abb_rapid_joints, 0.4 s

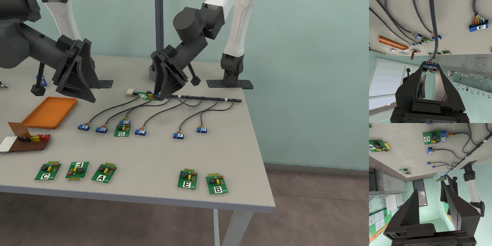R joints 3 13 89 75 35 -86, 392 -168 161, -2 82 -58, -100 -1 2, 62. L joints 42 -4 124 8 73 -11, 332 1 115, 36 -72 -59, 88 47 -4, 31. Camera 901 11 463, -77 9 -63, 8 100 4
T_ROB_R: MoveAbsJ [3.0,13.5,88.7,75.4,35.2,-85.5], vmax, fine, tool0;
T_ROB_R: g_MoveTo 62.2;
T_ROB_L: MoveAbsJ [41.6,-4.4,124.5,8.5,72.6,-10.8], vmax, fine, tool0;
T_ROB_L: g_MoveTo 31.2;

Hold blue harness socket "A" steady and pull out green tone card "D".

T_ROB_R: MoveAbsJ [11.6,13.2,89.2,75.2,35.2,-86.2], vmax, fine, tool0;
T_ROB_L: MoveAbsJ [38.9,-6.2,126.9,6.0,63.4,-17.8], vmax, fine, tool0;
T_ROB_L: g_MoveTo 21.2;
